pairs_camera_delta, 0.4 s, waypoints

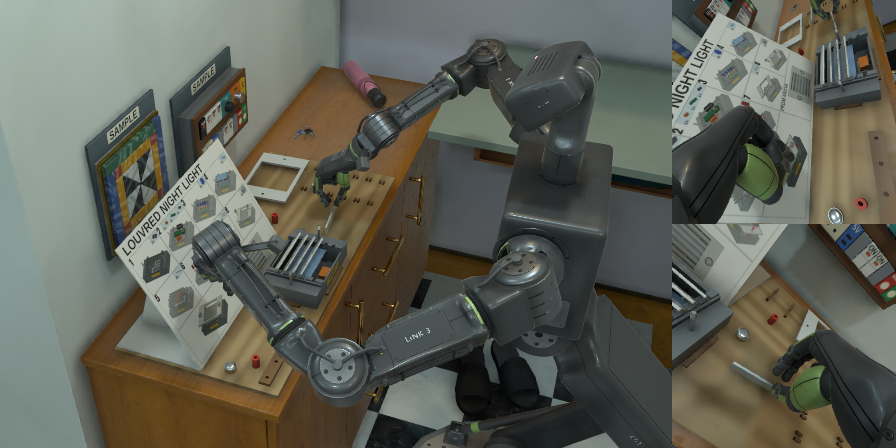R -9 -55 1916, -1 80 61, -97 -15 17, 7, tips 15 36 124, 24 58 126, 6 58 125, -10 40 66, -21 39 60. L -202 125 1545, -1 79 61, 18 60 -78, 0, tips 21 -44 80, 18 -46 124, 6 -44 74, -10 -40 66, -23 -39 60. Base. Camera 1181, 2 -80 -61

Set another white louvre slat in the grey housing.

R: position x=+0 y=+24 z=+17 rotation rx=-0.3 ry=-0.6 rz=+0.0 grip=+1 thumb thumb_x=+0 thumb_y=+0 thumb_z=+0 index index_x=+0 index_y=+0 index_z=+0 middle middle_x=+0 middle_y=+1 middle_z=+0 ring ring_x=+0 ring_y=+0 ring_z=+0 little little_x=+1 little_y=+0 little_z=+0 | L: position x=+0 y=+0 z=+0 rotation rx=+0.1 ry=+0.0 rz=+0.0 thumb thumb_x=+1 thumb_y=-1 thumb_z=+0 index index_x=+0 index_y=-2 index_z=+0 middle middle_x=+0 middle_y=+1 middle_z=+0 ring ring_x=+0 ring_y=+0 ring_z=+0 little little_x=+0 little_y=+0 little_z=+0 | base forward=+0 left=+0 turn_left=+0.0
